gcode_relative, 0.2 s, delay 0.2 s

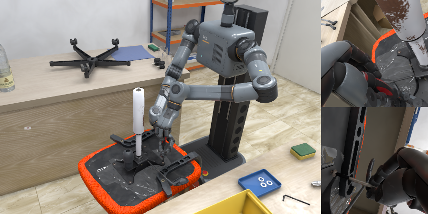R 565 218 696, 68 52 -51, -61 79 0, 0, tips 17 43 123, 24 53 125, 6 47 125, -13 51 120. L 571 227 826, -7 -6 -100, -89 -45 9, 24, tips 17 -23 123, 25 -63 124, 6 -63 124, -13 -40 66. Camera 1092 1025 1584, -45 -71 -54, -86 51 3

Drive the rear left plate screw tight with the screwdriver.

T2 G91 G1 X-0.7 Y0.5 Z-0.3 A-0.8 B-1.6 C-17.7 S6.3
T2 M100 (thumb) -1.1 0.0 -0.1
T2 M100 (index) 0.0 1.2 -0.2
T2 M100 (ring) -0.1 -0.1 -2.7
